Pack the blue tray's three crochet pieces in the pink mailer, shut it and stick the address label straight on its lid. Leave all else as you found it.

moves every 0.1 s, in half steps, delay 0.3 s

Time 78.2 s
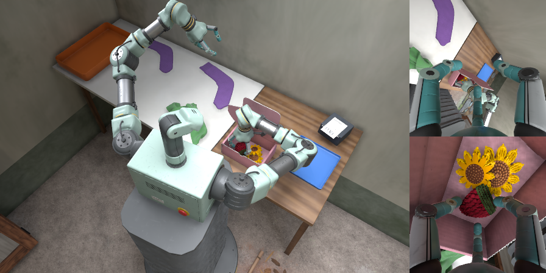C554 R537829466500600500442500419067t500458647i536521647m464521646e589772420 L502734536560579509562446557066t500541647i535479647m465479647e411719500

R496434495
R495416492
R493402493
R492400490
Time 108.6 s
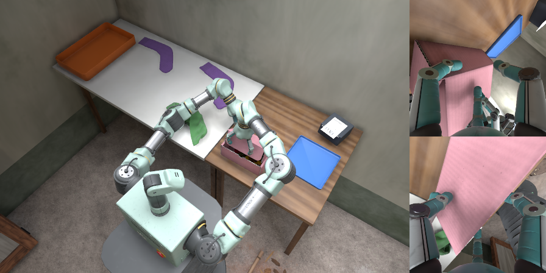C554 R536806456503600505443505418100t500442647i550529647m450529647e558746388 L545814485558561445579474555066t500541646i535480646m464479647e453796482

R494522494514500490500
R494520494514500490500
R494516494m501498500
R492512493501502498500
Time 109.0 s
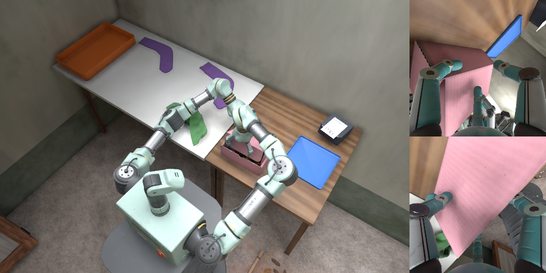C554 R535810455507599510443512419101t500441646i550529646m449529646e561748387 L545814485558561445579474555066t500541646i535479647m464479647e453796482

R492508493494502504500t500503501i500499501
R492506493489500507500 Li498498499
R494506494489500509500
R494506494487500508500t500506501
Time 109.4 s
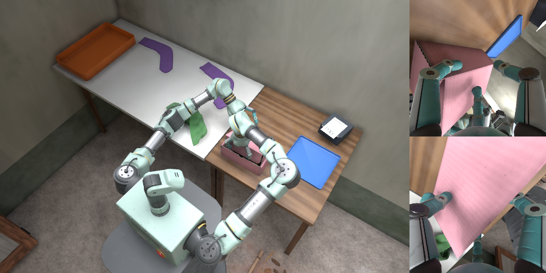C554 R535812455512598517444520420101t500440646i550529646m450529646e563749385 L545814485558561445579474555066t500541646i535479647m464479647e453796482

R494506494486500510500t500507501i499498500
R494506494484500509500t500508501
R494504494486500510500
R492504493486500510500t500508500 Li499498500
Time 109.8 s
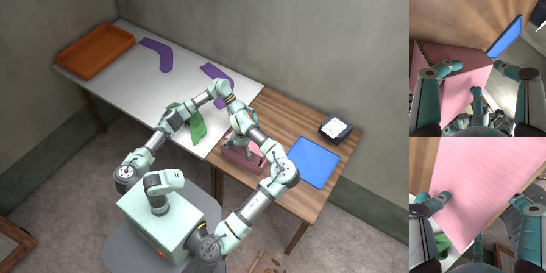C554 R534813454508599512443515419103t500438646i551529647m450529646e562749386 L545814485558561445579474555066t500541646i535480646m464479647e453796482

R492504493486502510500
R492504493484500509500t500508500 Li500499501
R494504494484500509500 Li501501501
R494504494484500509500t500509501
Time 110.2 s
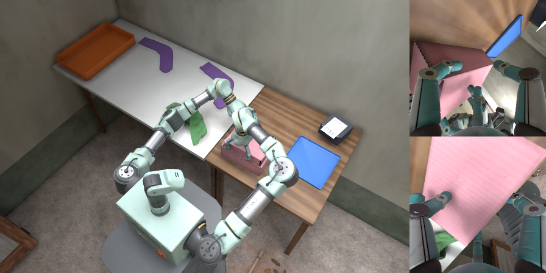C554 R534813453504600506443507418101t500440647i550529647m450529646e562750387 L545814485558561445579474555066t500541646i534478646m464479647e453796482

R494506494486500510500 Li501502500
R494504494486500510500m500498501
R494504494486500510500
R493502496487500508500i500501500m500501500
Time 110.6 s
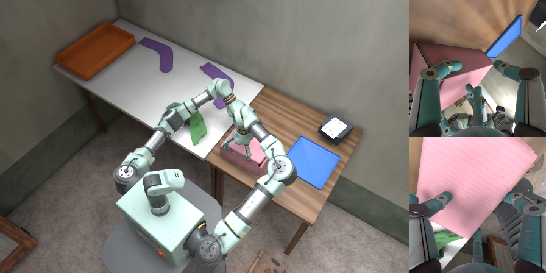C554 R533814452499600499443498418101t500440646i550529647m450529646e560751389 L545814485558561445579475556066t500541646i535478647m464479647e453797482

R493502496487500508500t500503500
R493504496487500508500
Rt500501500m500501500
R495500496t500500499 L497494501
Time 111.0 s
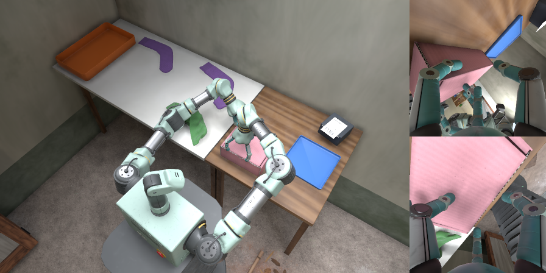C554 R533814451494600492443490418096t500446647i550528647m450527647e559752390 L545814485558561445579475556066t500541646i535480647m464479647e453797482

R498492493t500499500 L498482506
R503478492t500499500 L496464511
R508458490t500498500 L487434514
R510444489t500497500 L477414513
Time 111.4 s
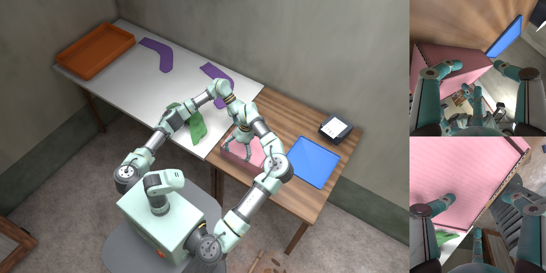C554 R532814451491599488444485419097t500446647i550529647m450529647e558752392 L545814485558561445579475556066t500541646i535480647m464479647e453796482

R510446489 L471414509
R507454492 L477432505
R504472495t500499500 L487460502
hold
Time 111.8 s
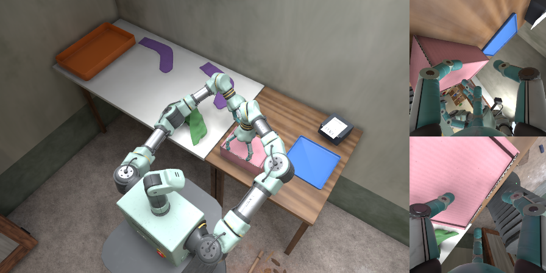C554 R534809449490599486444483419098t500444647i550529647m450529647e558749390 L544805487558561445579475556066t500541646i536480647m464479647e453790483

L496492501
R497496501
L496496499500500500500
hold
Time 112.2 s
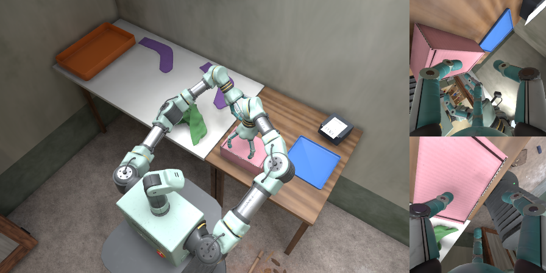C554 R535804448490599487444483419099t500442647i550529647m450529647e557746389 L542797488558561446579474556066t500541646i536480647m464479647e452784483

R502496501501498498500t500509500i493496500m507496500 Lt500492500i492504500m507504500
R513496500504496495500t500512500i490494500m510494500 Lt500488500i490506500m510506500
R527496503508490488500i490494500m510494500 Lt500497499i496502499m504502499
R543496504515484482500t500506500i490494500m510494500 Lt500488496i484509494m516509494
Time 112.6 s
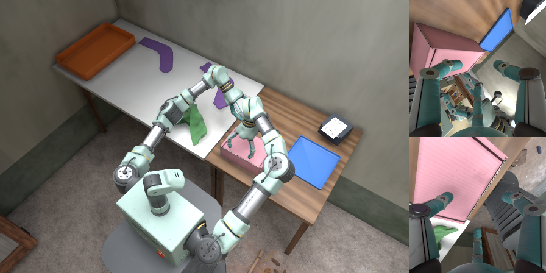C554 R535804448490599486444483419099t500442647i550529647m450529647e557746389 L541797488558561445579475556066t500541646i535480647m464479647e452784483

R556496504520480477500t500511500i489494500m511494500 Lt500498500i498501500m502501500
R566496505523476476500t500511500i489494500m511494500 Lt500489498i487508496m513507496
R570496505524474474500t500511500i495497500m505497500 Lt500502502i504498502m497498502
R571496507524474472500i495497500m505497500 Lt500496499i494504498m506504498
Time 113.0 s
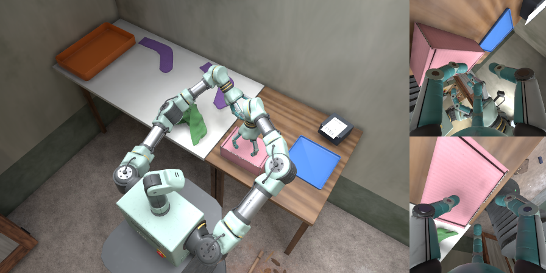C554 R541804449498600492448492415072t500455647i538521647m462521647e558745387 L541797488558561445579475556038t500529644i522487644m477487644e452784483

R570496507525474470500t500503499i496498499m504498499 Lt500504502i506496503m494497503
R570496507525474470500t500507498i488493497m512493497
R570496505525474470500t500501500i499500500m501500500
R572496505524474472500
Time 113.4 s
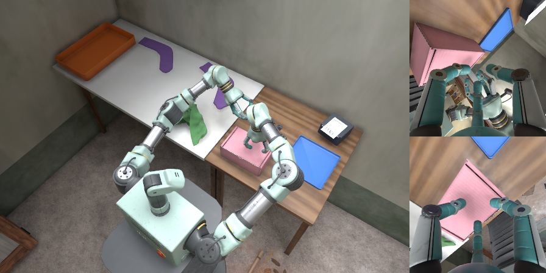C554 R553804451514599507462511408051t500467647i529517647m471517647e563743380 L541797488558561445579475556031t500525645i519489644m480489644e452784483

R572498505524474472500
R572498505522474472500
R572498505522474472500 L498498499501498503500
R572498505525474470500 L497496497504496506500
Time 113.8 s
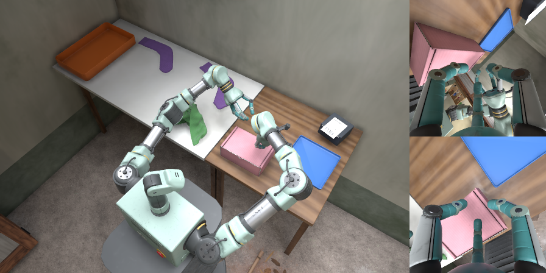C554 R567803452528593524480530407045t500469646i526515646m474515646e569744372 L541797488558561445579475556041t500529647i524486647m475486647e452784483

R572498505525474470500 L498496493508492513500
R573498503524472472500 L499494489514488522500
R572498505524472472500 L501494485516484527500e513480494
R574502506524474472500 L501492484519482530500e516474491
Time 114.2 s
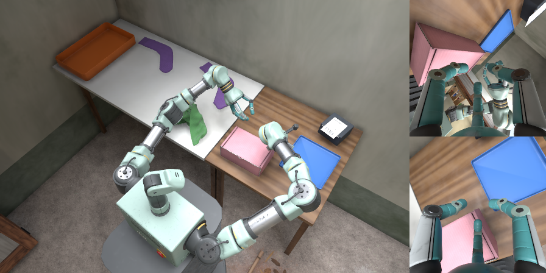C554 R580804454537583542501545411047t500469647i527516647m473516647e575747363 L541797487557563447579476556041t500529647i525486647m475486647e452784483

R575508509525474470500 L502494482521480532500
R576514511525474470500 L503492480522480535500
R576520513524474472500 L503494480522480535500
R575524515524474472500 L503494480522480535500
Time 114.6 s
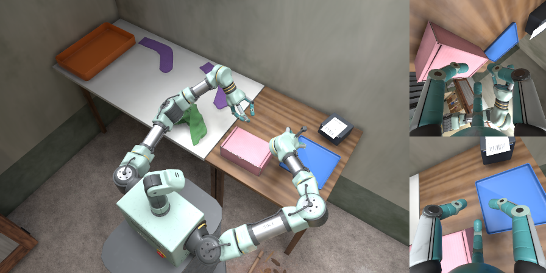C554 R591804455541571557520554418047t500469647i527516647m473516647e581754354 L542797486552574457577481561041t500529647i525485647m475486647e453780483

R577526516524474472500 L502496482522480535500
R577528516525472470500 L502496482522478535500
R577528516527472471500 L502496482522478535500
R576532517527472471500 L502494482522480535500
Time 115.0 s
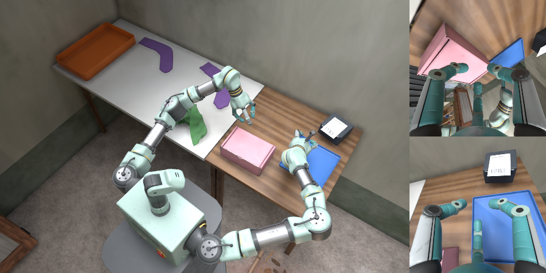C554 R607807458541553574544560433047t500469647i527516647m473516647e586765346 L542797482537589475572489569041t500529647i525485647m475486647e457772480

R576532517524474472500 L502494482523480533500
R576532517524474472500 L502494482521482532500
R575530517524474472500 L501496484518484527500
R573530516524474474500e490568547 L500496487514488522500
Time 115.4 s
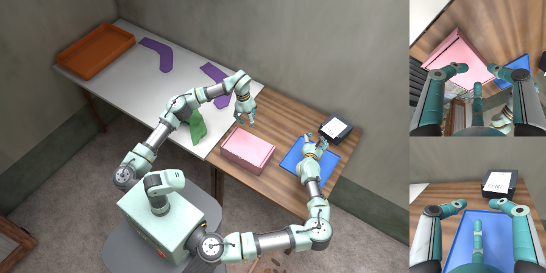C554 R620812462535534587563560451047t500469647i527516647m473516647e589779342 L543797480520598491564494576041t500529647i525485647m475486647e465763473

R563524513520478477500e486548559 L498496493510492514500
R547512512517484480500e486532561
R527504507511490485500e487526544 L496498499501498503500
L496498499
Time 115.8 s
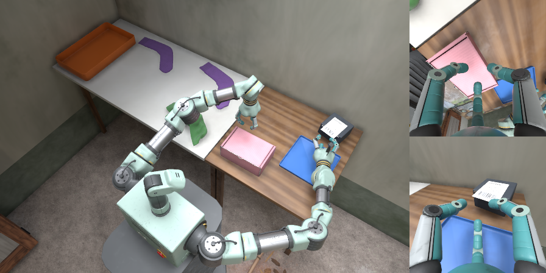C554 R634819465525517595578554469047t500469647i527516647m473516647e589791346 L543797478504600502558496581041t500529647i525485647m475486647e473757464

R502496501
hold
hold
hold
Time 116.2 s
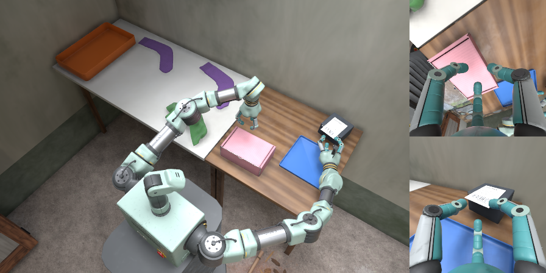C554 R639820467521509597584550478047t500469647i527516647m473516647e587794354 L543797477502600503557496582041t500529647i525485647m475486647e475756462

hold
hold
R494494498
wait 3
R498496512t500504500i496498500m504497500
R500496525t500505500i496497500
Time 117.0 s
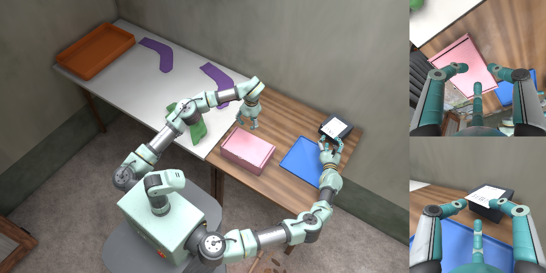C554 R639820466521509597584550478047t500469647i527516647m473516647e587794354 L543797477502600503557496582041t500529647i525485647m475486647e475756462

R503498541t500505500i496497500m504497500
R505500546t500505500i496497500m505497500
R504500546t500505500i496497500m505497500
R502500539t500505500i495497500m505497500
R500496525t500505500i495497500m505497500
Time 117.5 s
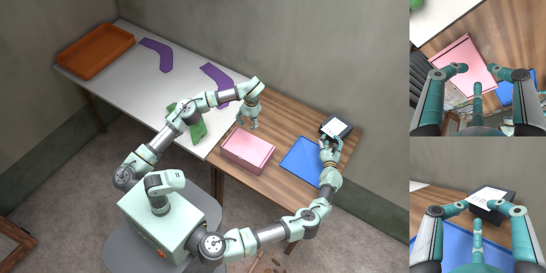C554 R640820470521509597584550478038t500473647i524514647m476514647e585795359 L543797477502600503557496582041t500529647i525485647m475486647e475756462

Rt500505500i495498500m505497500
Rt500505500i495498500m505497500
Rt500505500i495497500m505497500
Rt500505500i495497500m505497500
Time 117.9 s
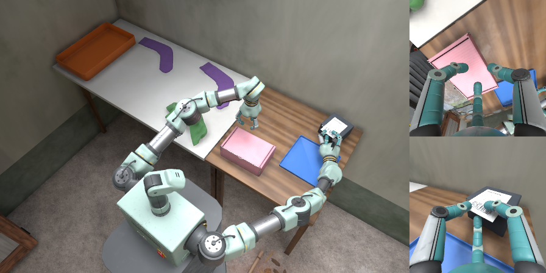C554 R641821477520509597584550478026t500479647i519510647m482510647e580797371 L543797477502600503557496582041t500529647i525485647m475486647e475756462

R494496498t500505500i495497500m505497500
Rt500505500i495497500m505497500
Rt500505500i495497500m505497500
Rt500505500i495497499m506497499
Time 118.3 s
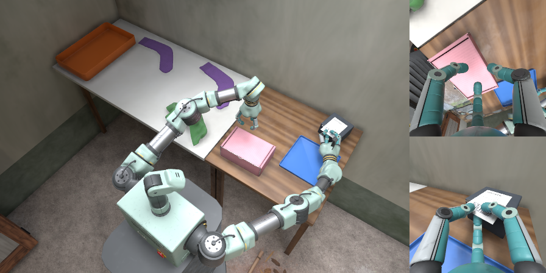C554 R641820478521509597584550478013t500486647i513508647m488507647e580797373 L543797477502600503557496582041t500529647i525485647m475486647e475756462

Rt500505500i494497499m502499499
Rt500505497i493496496m508495495
Rt500515490i480489485m522487484
Rt500524482i470483472m533481471
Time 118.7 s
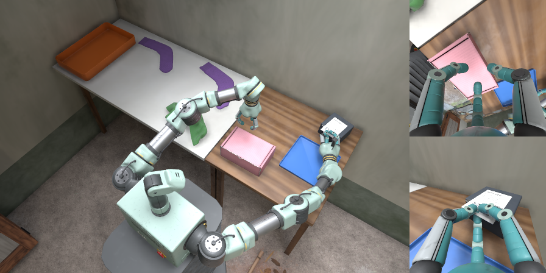C554 R641821478521509597584550478002t500491647i508504647m492505648e579797373 L543797477502600503557496582041t500529647i525485647m475486647e475756462

Rt500527480i468482468m535480467
Rt500526481i468482469
hold
hold
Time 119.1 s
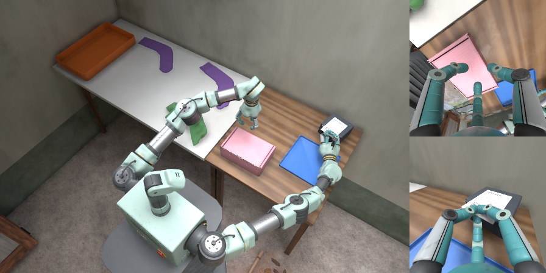C554 R641821478521509597584550478000t500493646i506503646m493504647e579797373 L543797477502600503557496582041t500529647i525485647m475486647e475756462

R490480492
R487464489
R484446486
R478434484499498502500
R468420487497496503500
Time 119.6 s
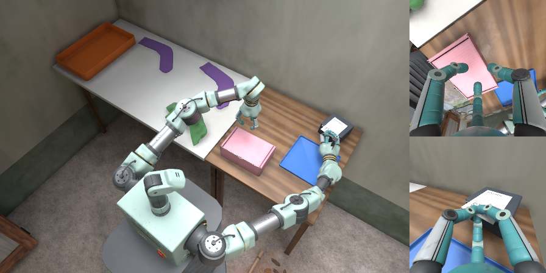C554 R641820478521509597584550478000t500494645i505502645m494504647e580797372 L543797477502600503557496582041t500529647i525485647m475486647e475756462

R459410484494492506500m532479468
R438412473491490508500m530478468
R417426459488490511500
R396450446488490511500m527476470
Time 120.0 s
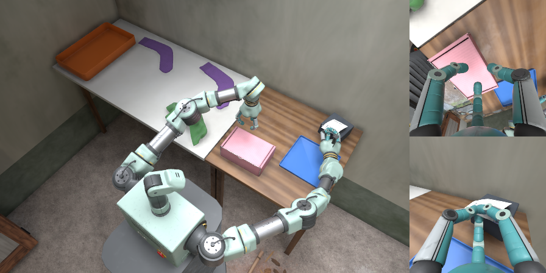C554 R638811476520510598584550478000t500494645i506501645m496506646e584788364 L543797477502600503557496582041t500529647i525485647m475486647e475756462

R386472438489490509500
R381488434491490508500
R378492436491490508500
R378494436491490508500
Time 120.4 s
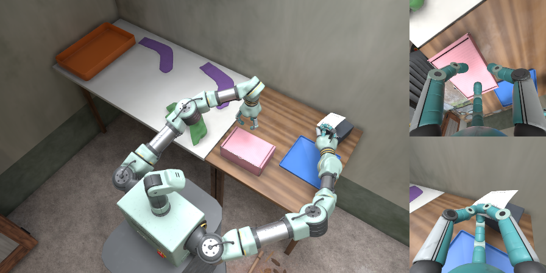C554 R626798470514516598582554479000t500494645i507500645m499507645e587772351 L543797477502600503557496582041t500529647i525485647m475486647e475756462

R378492436491490508500
R378492436490490509500
R378494436490490509500
R377492439491490508500
